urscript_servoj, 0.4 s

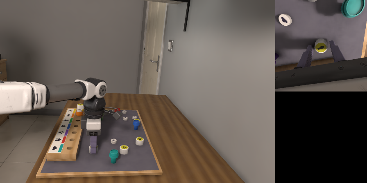R joints 82 96 -94 117 -87 83 -131, 641 -176 36, 1 0 -100, -25 -97 0, 45. Torso joints 602. Base. Camera 478 -851 459, 41 87 -28, 91 -41 9
servoj([1.4316, 1.6736, -1.6405, 2.0430, -1.5145, 1.4566, -2.2871])
rq_move(150)
set_torso([0.602])
set_base([0.000, 0.000, 0.0000])

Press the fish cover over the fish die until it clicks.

servoj([1.4311, 1.6686, -1.6507, 2.0438, -1.5243, 1.4492, -2.2858])
rq_move(243)
